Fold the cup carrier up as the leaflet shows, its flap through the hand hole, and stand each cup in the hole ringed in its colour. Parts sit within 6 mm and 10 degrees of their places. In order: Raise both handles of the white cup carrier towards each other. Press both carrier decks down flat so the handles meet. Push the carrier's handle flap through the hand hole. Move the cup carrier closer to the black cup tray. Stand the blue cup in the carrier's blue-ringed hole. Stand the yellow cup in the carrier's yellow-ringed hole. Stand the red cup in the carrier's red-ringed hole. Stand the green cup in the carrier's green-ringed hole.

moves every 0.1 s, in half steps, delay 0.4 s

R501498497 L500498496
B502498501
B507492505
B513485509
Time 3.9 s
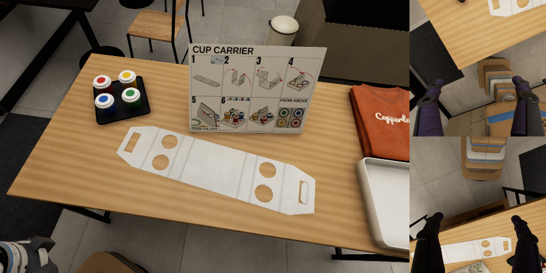C560 R443613245500600500414500551126t500426646i500574647e466541192 L388595291500600500586500449126t500575646i500426647e348535252

L506498499 B520477514
B526470518
B532464522
B536460525
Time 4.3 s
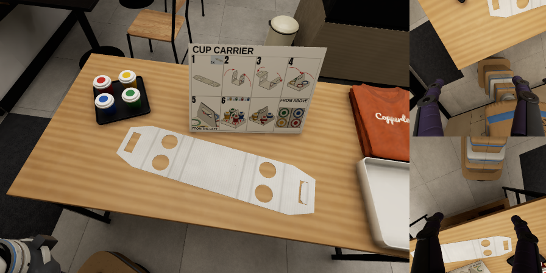C560 R446613247500600500413500549126t500426646i500574647e470541194 L390595292500600500587500451126t500575646i500426647e352535252

B541455529
B544451531
B545450531
B546449531
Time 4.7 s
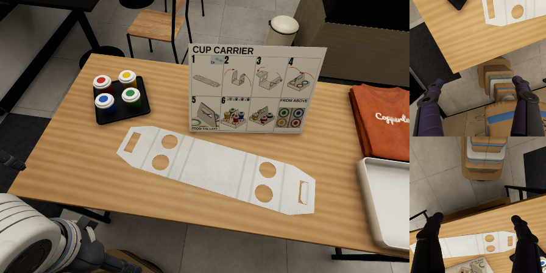C560 R461613254500600500410500544126t500426646i500574647e488541203 L402595296500600500590500456126t500575646i500426647e367535253

B546449532
B544451530
B542453529
B538458526
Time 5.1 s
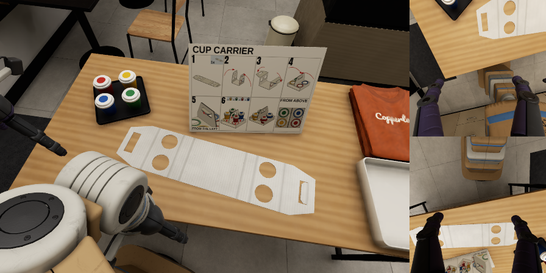C560 R482613267500600500406500535126t500426646i500574647e513541218 L419595303500600500594500465126t500575646i500426647e387535257

B535461524
B529467521
B523473516
B516481511
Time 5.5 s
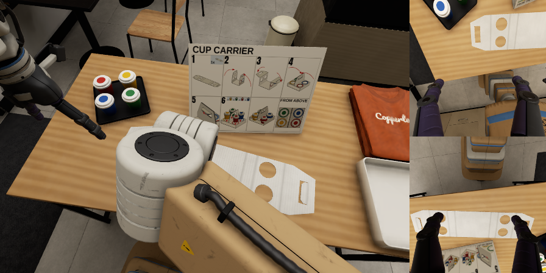C560 R500613280500600500404500527126t500426646i500574647e535541234 L435595311500600500596500473126t500575646i500426647e406535262

B510488507
hold
hold
R516504496503500505500t500502500i500498500 L493506499498486496500t500498500i500503500
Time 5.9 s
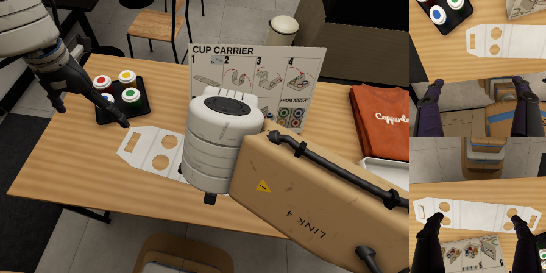C560 R511613289500600500402500522126t500426646i500574647e548541245 L444595316500600500598500478126t500575646i500426647e418534266

R538512495503500510500t500512500i500488500 L495514503496472493500t500488500i500512500e477510517
R552516494503502514500 L497522506494460489500t500488500i500512500e462510518
R552514492503502514500t500510499i500489499 L492524507493454488500t500489500i500511500e452514520
R551512493505500513500t500507499i500490499 L489524506493452488500t500493500i500511500e451516522
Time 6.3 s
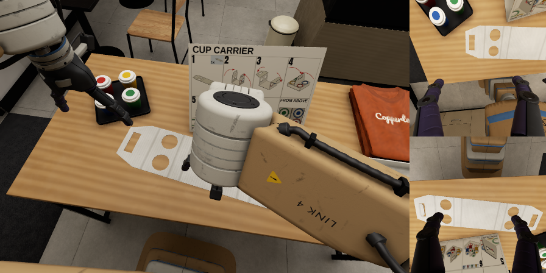C560 R512613289499600501402499522126t500426646i500573647e552541246 L443596316501600499598499482126t500574646i500427647e418535267

R551512493505500513500t500506500i500489500 L489522506492450489500t500495500i500511500
R551512493503502514500t500506500i500488500 L489522506489448488500t500495500i500511500
R551512493502502512500t500506500i500487500 L489522506489448488500t500494500i500511500e457524521
R550510491502500512500t500507500i500488500 L489522506487450489500t500493500i500511500e461522517
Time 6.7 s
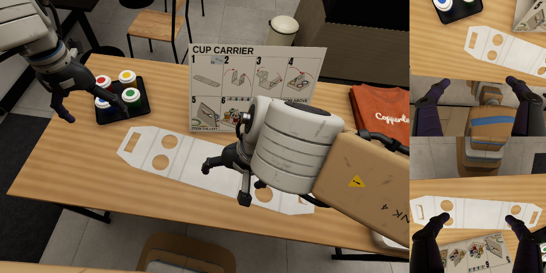C560 R523617289488599504403488522102t500440646i500558647e571544246 L442601318510599496598491515102t500560646i500441647e408538271

R550510491503500514500t500508500i500488500 L489520506487452489500t500492500i500511500
R551510493505502513500t500508500i500488500 L489520506485450490500t500492500i500512500
R551510493504502511500t500508500i500488500 L489520506484450491500t500492500i500512500
R551510493502500512500t500508500i500488500 L489520506482452492500t500492500i500512500
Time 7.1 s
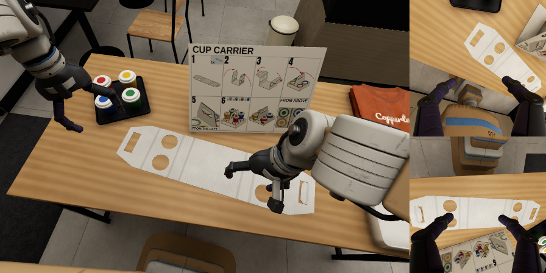C560 R533620288478597506405478523080t500448646i500544646e587549242 L440606320520598493585486551081t500553646i500455647e398543275

R549510494503500514500t500508500i500488500 L490520508479452491500t500492500i500512500e475526513
R551510493505502513500t500512500i500490500 L490520508479452491500t500489500i500512500e476526511
R551512493505502513500t500512500i500495500 L489522506477454492500t500488500i500506500
R551514493502502512500t500512500i500496500 L489524506477454492500t500488500i500505500
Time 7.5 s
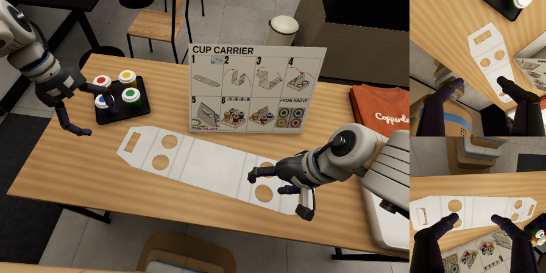C560 R544622286468594509408467522056t500458646i500530647e601556235 L438611322530595490560489579058t500543646i500468647e389549279

R549514494502500512500t500511500i500498500e531528469 L489524506477454492500t500488500
R548516492503500514500t500507498i500487496e530530468 L488528507474454494500t500492498i500514496
R548516492505502513500t500504500i500499500 L488528507474456494500t500495500i500501500
R551520493504502511500t500508498i500489496 L489530506473458492500t500498500i500498500
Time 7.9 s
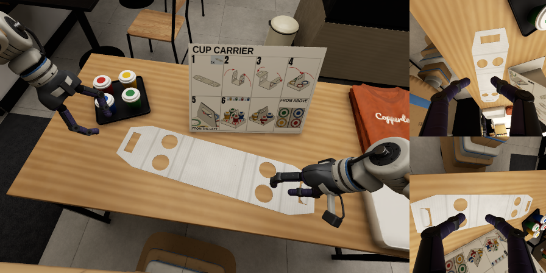C560 R555625286459590512412457522033t500471646i500521647e611564227 L436616324540591487528501596034t500529647i500478647e383556281

R549522494502500512500t500516494i500480491 L489532506471458493500
R548524492502500512500t500500501i500505502 L488534507469458494500
R549526494503502514500 L489538508468458495500
R549528494503502514500t500491504 L489540506468458495500
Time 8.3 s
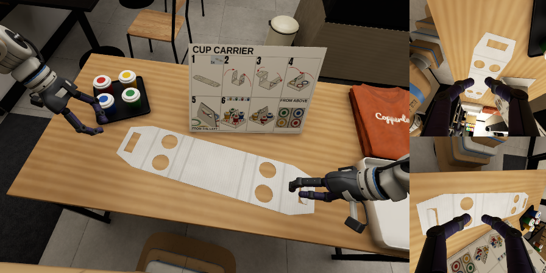C560 R566629285450585515418448521018t500480645i500515645e618571219 L434623325550585485496520598021t500521646i500483646e377564283

R549532494505500513500 L489544506468458495500
R549534494504500511500i500503500 L489546506466462496500
R549536494502502512500 L489548506466464496500
R549540494502502512500 L490550508466464496500
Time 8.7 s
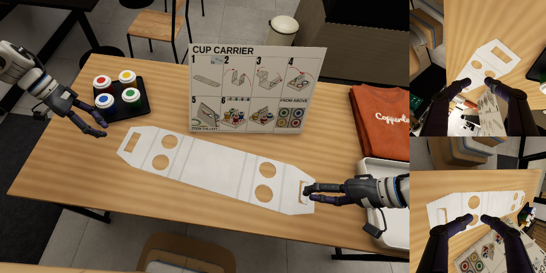C560 R576635284441579517424438521020t500481646i500517647e621579214 L432631327558579482468543584024t500521646i500480647e373573286

R548542492504502511500e504532507 L488552507463462495500
R548542492505500513500 L488554507461464496500
R548544492503500514500 L489554506462466498500
R543540495504500511500 L493546504470472498500
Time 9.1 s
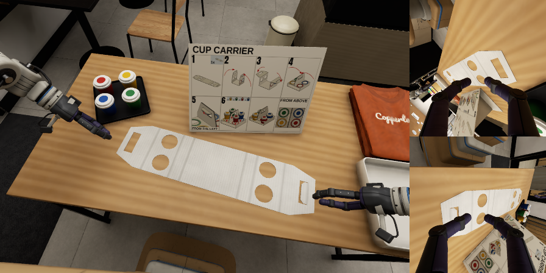C560 R587644283433572519431431520024t500480646i500520647e623585212 L430642329566572480449563558024t500521646i500480647e372583288

R534532495502502508500 L493534504476480497500
R519516497 L496516500487488498500
hold
R499498498500500500500 L498498496
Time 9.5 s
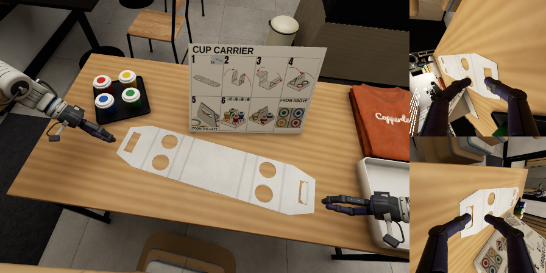C560 R597653282426564521438423518024t500480646i500520647e623590216 L428653331573565478440576525024t500521646i500480647e372591290

hold
hold
hold
hold
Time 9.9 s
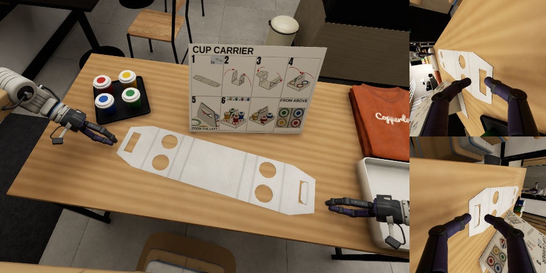C560 R599656281425563522440422518024t500480646i500520647e623591217 L428655331575563478440578517024t500521646i500480647e373594290

hold
R496494497 L500496496
L500494496
hold
R499496498
hold
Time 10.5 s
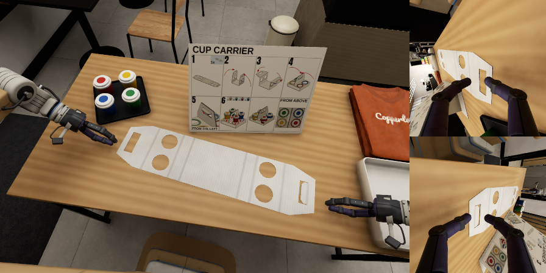C560 R599656281425563522440422518024t500480646i500520647e623591217 L428656331575563478440578518024t500521646i500480647e373594290

hold
R493506499 L501508497
R488516502 L501518497
R486520503 L500522500
R486520503 L500522500
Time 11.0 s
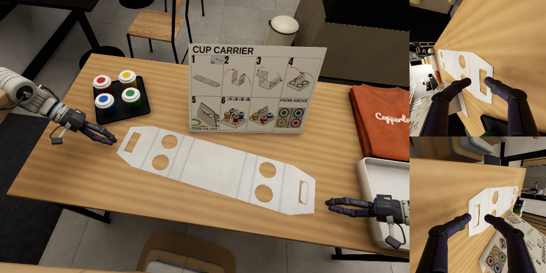C560 R599655281425563522440422518024t500480646i500520647e623590217 L428655331575563478440578518024t500521646i500480647e372593290

R488520502 L500522500500500500500
R488518502 L502520499
R485510501 L505510497
R485502501502500499500 L511502496
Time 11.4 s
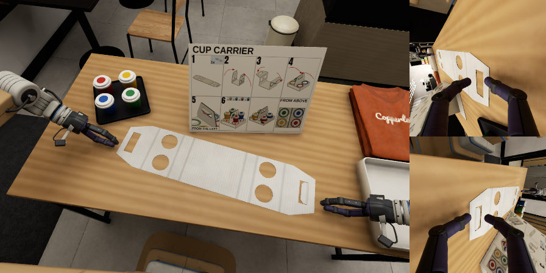C560 R596660283425563521440422518024t500480646i500520647e623593218 L428660332575563478440578518024t500521646i500480647e373596291

R485498501 L514500492
R483498502 L514498492t500503501
R486498503t500497501 L512498493
R488496502 L512496493t500504501
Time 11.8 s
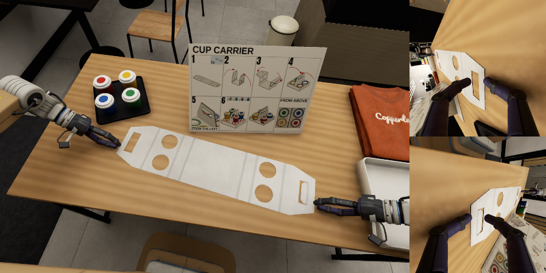C560 R594663283425563522439422518023t500481646i500520647e624595217 L429663332574563478440578518022t500518646i500480647e374598292

R489488501 L511488494
R491478500 L509478495499502498500
R491468500 L509468495
R488458500t500504499 L509460495t500496499
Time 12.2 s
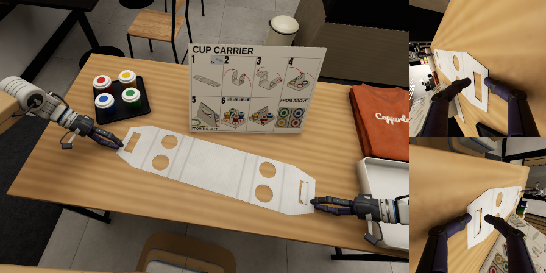C560 R592662284426564522439423518025t500479646i500520647e624595217 L431662331574564479439577518024t500521646i500480647e373598291

R485454501t500506499 L512456493t500494499
R483454502t500507498 L516454491t500492499
R480460504t500508498 L520458491t500492499
R482468501t500508498 L518466490t500492498
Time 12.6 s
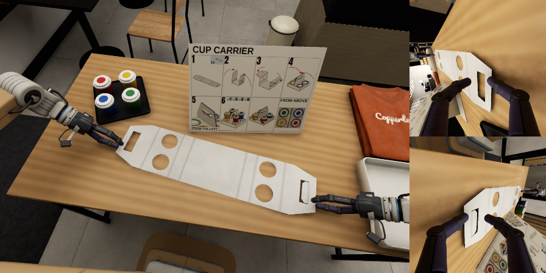C560 R591657284426564522439423518030t500474647i500520647e624593215 L432657331574564478439577518030t500527647i500480647e373595291

R510494490 L488494495t500493498
R538524477 L457526501t500495499
R530540476t500501500 L461542499t500499500
R508546482500500500500t500497501 L484546491500500500500t500503501
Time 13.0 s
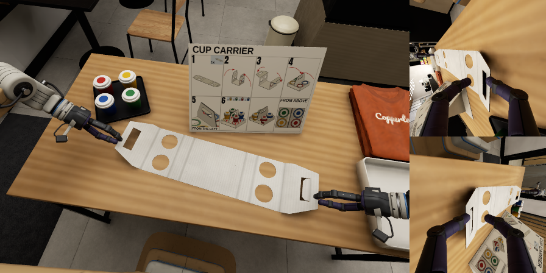C560 R588649285426564522439423518024t500480645i500520647e624591214 L435649330574564478439577518024t500521646i500480647e372592290

R498544488499500498500 L495544487501500502500
R496538489 L498538488
R496522493501500497500 L498522492501500502500
Rt500499500 Lt500501500
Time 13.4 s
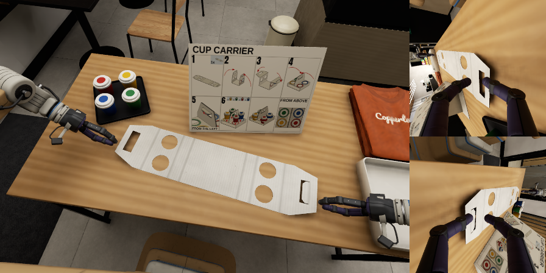C560 R594657281426563522439422518021t500482645i500520647e624593214 L428657330574563478439578518021t500518645i500480647e372595290

hold
hold
hold
R491496500 L508498493
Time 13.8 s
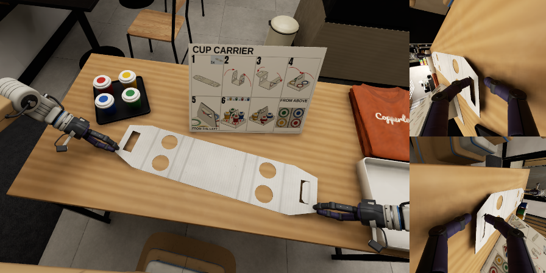C560 R593662280426564522438423518024t500480646i500520647e624595213 L428662328574564478439577518023t500520646i500480647e371598289

R481496503 L518498490
R477498504 L519498489
R478498501 L519496489
R482496501 L516496491
R487496501 L510498492
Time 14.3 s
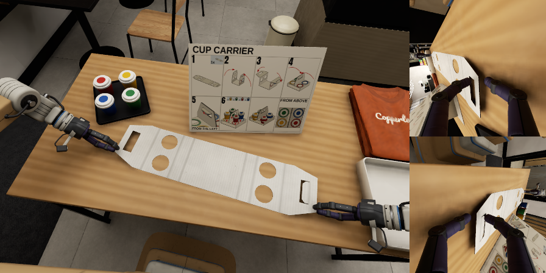C560 R592662280426564522438423518024t500479646i500520647e624595213 L429662328573564478439577518024t500520646i500480647e370598289

L506498494
hold
hold
Rt500505500i500495500 Lt500495500i500505500
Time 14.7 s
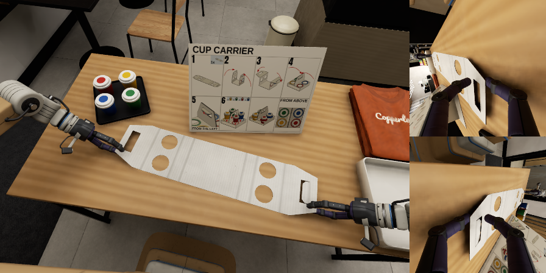C560 R588662281426564522438423518024t500479646i500520647e625596212 L433662326573564478438577518024t500520646i500480647e369599288

hold
Rt500505500i500495500 Li500505500
Rt500505500i500495500 Lt500495500i500505500
Rt500505500i500495500 Lt500495500i500505500
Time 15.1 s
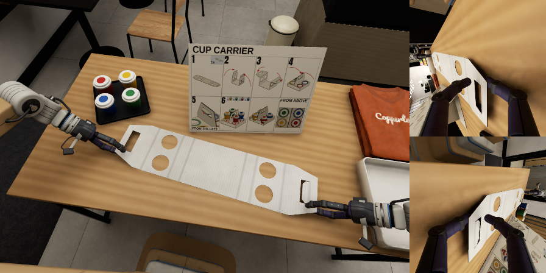C560 R587662281426564522438423518023t500480646i500520647e625596212 L434662326573564478439577518022t500520646i500481647e369600288

Rt500505500i500495500 Lt500495500i500505500
Rt500505500i500495500 Lt500495500i500505500
Rt500505500i500495500 Lt500495500i500505500
Rt500505500i500495500 Lt500495500i500505500
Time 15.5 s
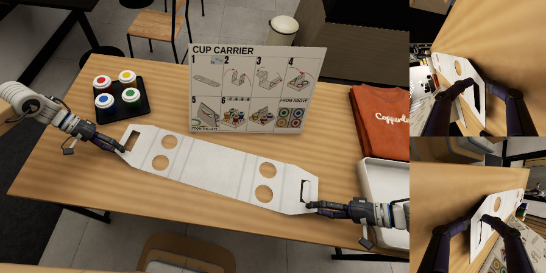C560 R587662281426564522438423518010t500487646i500513647e625596212 L434662326573564478439577518010t500513646i500487647e369600288

Rt500505497i500491496 Lt500495497i500509496
Rt500517490i500474484 Lt500483490i500526484
Rt500527482i500460470 Lt500473482i500540470
R499496498t500530479i500458466 L498496496t500470479i500542466
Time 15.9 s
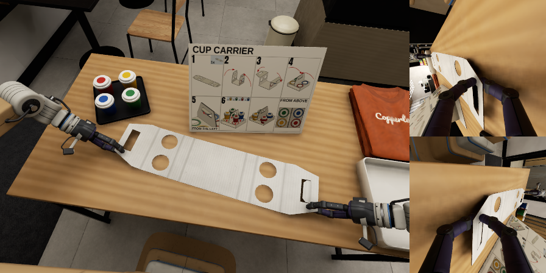C560 R587662281426564522438423518001t500491647i500510647e625596212 L434662326573564478439577518001t500509647i500491647e369600288

R497482499 L501482497t500471480
R493466499500500500500t500529481i500458467 L503468496500498500500
R491458500501500502500t500528481 L506458494499498498500t500472481i500542467
R489456501 L509456495e499480498
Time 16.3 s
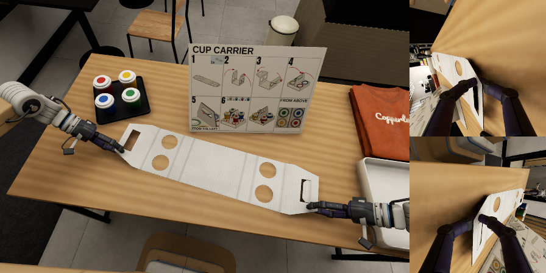C560 R587662281426564522439423517000t500494645i500507646e625596212 L434662326574564478439577518000t500506645i500493646e369600288

R485452501500500504500 L513452495500500496500e497480499
R481450503502500508500 L519448492498500492500
R476442506504500511500 L522442490496500489500
R473440505503500514500 L525440491495502487500
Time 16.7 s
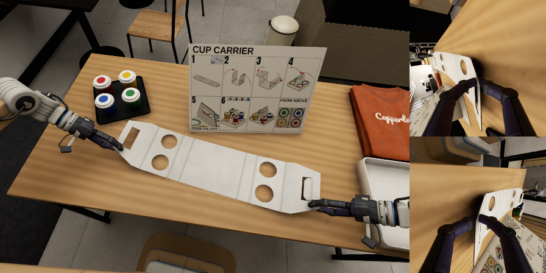C560 R585654282426563522439422517000t500495644i500507646e625595211 L436655325575563478440578517000t500505644i500493645e368597287

R475446505504500511500t500526483i500458467 L523448492498500488500t500474483i500542467
R481456503503500510500 L520456491499500489500
R488474500 L510474492
R495490498t500524484i500457465 Lt500476484i500543465
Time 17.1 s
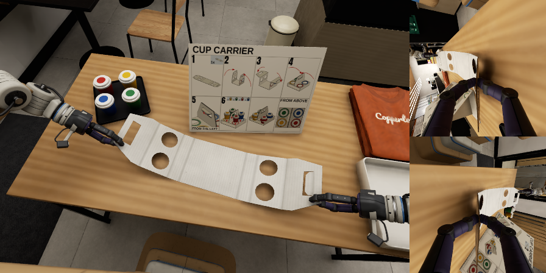C560 R580643283421557523446418516000t500496643i500507646e625594209 L440643324579557476445582516000t500504643i500493646e367595286

hold
hold
R489488501503500510500 L511486494497500490500
R477474504505500518500 L522474490495500482500
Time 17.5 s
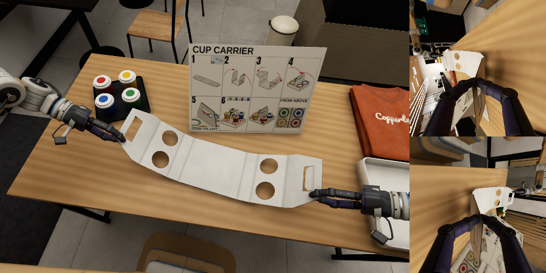C560 R578637284419553524449415515000t500497643i500508646e625593209 L443637323581553476449585515000t500503643i500492646e366594285

R467464507508500523500 L530466488494500476500
R457458510508500527500 L538460486492500473500t500477486i500544464
R446456514509500529500t500523486i500456463 L551456481491500471500
R433456516508500527500 L564456479492500473500
R424464519507500521500t500521488i500456464e499506514 L573464476494500481500
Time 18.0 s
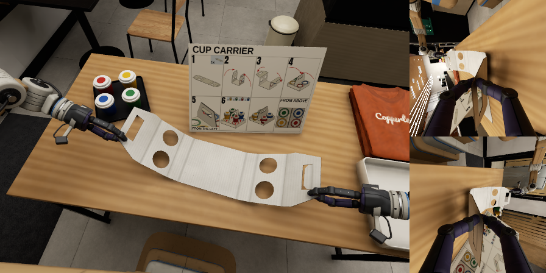C560 R575634285415546525456411513000t500497643i500508646e625595207 L446634322585546475456589513000t500503642i500492646e365597284

R416470521505500513500 L581472474497500486500t500479487i500545462
R414482522 L585482472
R414494522500500500500i500455463 L585494472500498500500e532514526
R412506523498500496500 L587508471501498506500t500479488i500545461e539506529
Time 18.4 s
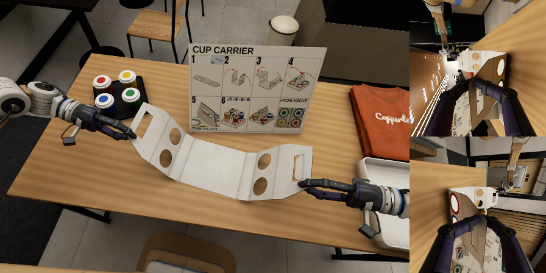C560 R563624288408528527473404508000t500498642i500509647e625597208 L458625319592528472473596508000t500502642i500491647e366604285

R418520522498502492500 L579520473503500510500
R425530518497502486500i500455461 L573530476504500511500
R433536516496500484500 L565536478506498515500
R446540514495500482500 L551538481505498518500
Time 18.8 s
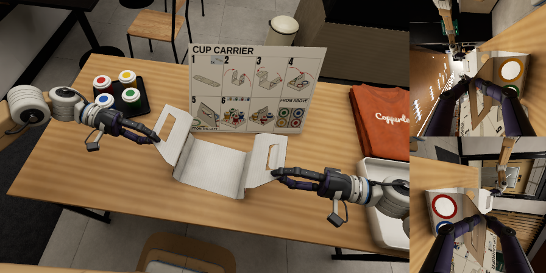C560 R544622294407525527476403507000t500498642i500509647e624597217 L476622314593525472476597507000t500502642i500492647e372608290

R456542511497502481500 L541538484505500518500
R465538508497502481500 L533538486505500518500
R477528504496500484500 L522530490506500515500
R496500500497500490500 L503500496
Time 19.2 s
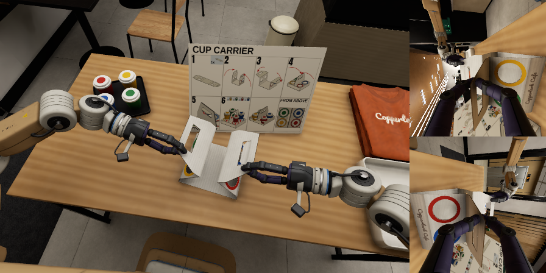C560 R529629298410535526467406510000t500497643i500508647e620597230 L492629309590535473466594510000t500503643i500492647e382609296

R519470492 L480470504502500504500
R535454485499500498500 L461452508i500545460
R546448484500500496500t500521488i500455460 L451448511500500504500
R557450483497500490500 L441450517503500510500
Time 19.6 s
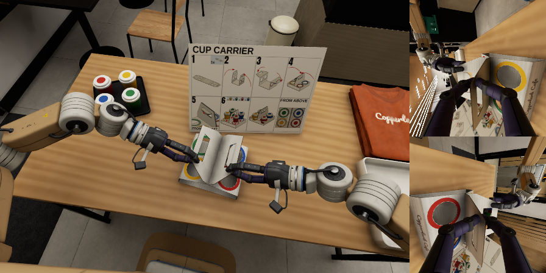C560 R523636300415546525456411513000t500497643i500508647e617595236 L498637307585546474456589513000t500503643i500492647e387607298

R564456479495500487500 L434458518503500514500
R568470479496500484500e505466468 L431470520503500514500
R564484479496500484500 L434484518503500514500e480458488
R554492482495498487500 L444492515505500513500e487466489
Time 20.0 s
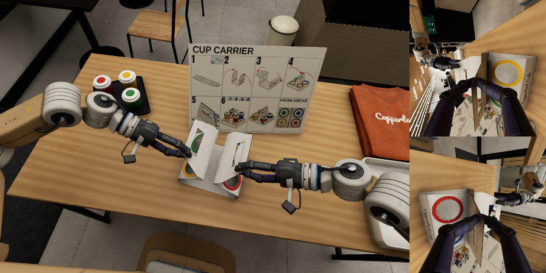C560 R532627297416549525453413513000t500497643i500508646e620590228 L489627309584549475453587514000t500503643i500492646e382600296

R542496486496498489500t500517490i500463472 L456494511504500511500t500483491i500537473e495474491
R523498492t500506497i500486493 L475498505502500508500t500494497i500514493
R507498496t500499500i500501500 L491498500t500501500i500499500
Rt500497500i500503500 Lt500503499i500497500
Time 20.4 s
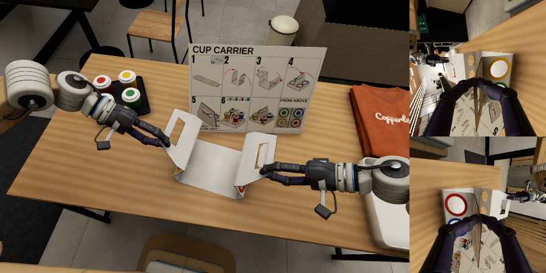C560 R546622293422558524444418516000t500496644i500507646e621584221 L475622314578558477445582516000t500504644i500493646e377592293

R499498498t500496500i500505500 Lt500504500i500495500
Rt500490501i500507500 Lt500510501i500493500
Rt500490501 Lt500509502
Rt500493501i500504500 Li500496500
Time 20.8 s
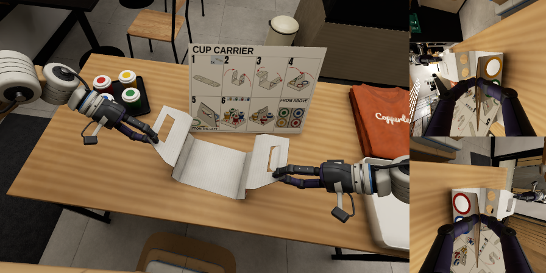C560 R550622292424561522441421517000t500494644i500509647e621584220 L470622315576561478441579517000t500506644i500490647e376590292

R501496497t500496501i500503500 L496496497t500504501i500497500
R512486493 L487486501
R525474491t500496501i500503500 L473474505t500504500i500497500
R532466487t500497500 L465468508
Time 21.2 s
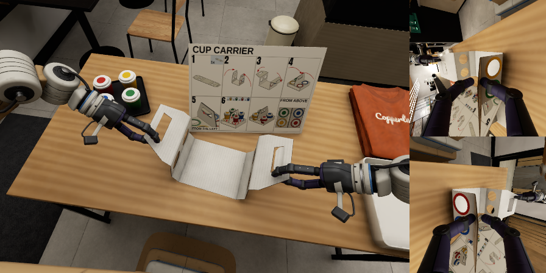C560 R550622292424561522441421517015t500484645i500516647e621584220 L470622315576561478441579517014t500515645i500484647e376590292

R534464488t500496500i500503500 L464466509t500504500i500497500
R533468489t500498500 L465468508
R526474490i500502500 L472474506i500498500
R512484493 L485484501
